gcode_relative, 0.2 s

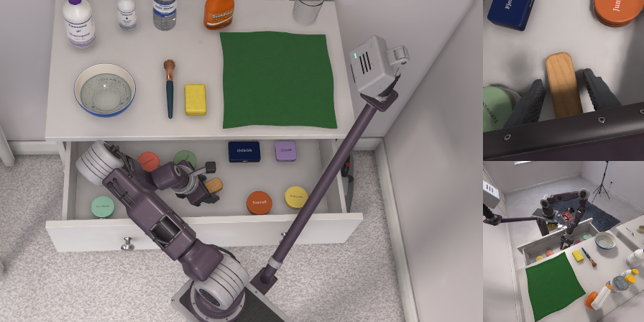R 348 -247 795, -14 -46 -87, -96 28 0, 57. Camera -34 312 2328, 22 -40 -89, -75 -65 11

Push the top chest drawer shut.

G91 G1 X1.2 Y4.4 Z14.0
